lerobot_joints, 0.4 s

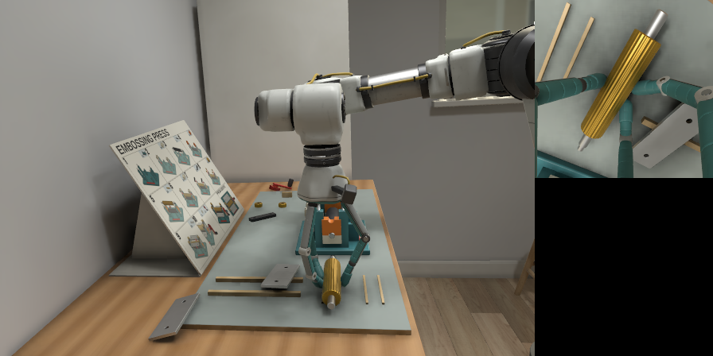R joints 86 27 -85 103 -98 93 -94, 463 3 27, 0 0 -100, 99 -17 0, 25, tips 0 -27 199, 11 9 197, -11 9 197. Torso joints 277. Base. Camera 556 721 379, -1 -97 -23, -100 2 -6
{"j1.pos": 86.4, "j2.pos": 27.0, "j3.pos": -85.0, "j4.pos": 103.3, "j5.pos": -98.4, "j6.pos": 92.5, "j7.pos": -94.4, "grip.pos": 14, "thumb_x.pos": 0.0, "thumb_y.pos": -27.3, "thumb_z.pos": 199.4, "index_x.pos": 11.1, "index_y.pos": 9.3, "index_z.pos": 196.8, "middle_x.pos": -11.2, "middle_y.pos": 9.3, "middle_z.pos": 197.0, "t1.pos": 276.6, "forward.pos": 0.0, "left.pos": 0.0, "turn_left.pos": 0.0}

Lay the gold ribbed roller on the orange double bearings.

{"j1.pos": 91.4, "j2.pos": 31.9, "j3.pos": -80.8, "j4.pos": 107.4, "j5.pos": -91.9, "j6.pos": 97.6, "j7.pos": -95.1, "grip.pos": 5, "thumb_x.pos": 0.0, "thumb_y.pos": -7.4, "thumb_z.pos": 193.2, "index_x.pos": 13.2, "index_y.pos": -5.1, "index_z.pos": 194.7, "middle_x.pos": -11.8, "middle_y.pos": -4.8, "middle_z.pos": 194.1, "t1.pos": 277.0, "forward.pos": 0.0, "left.pos": 0.0, "turn_left.pos": 0.0}
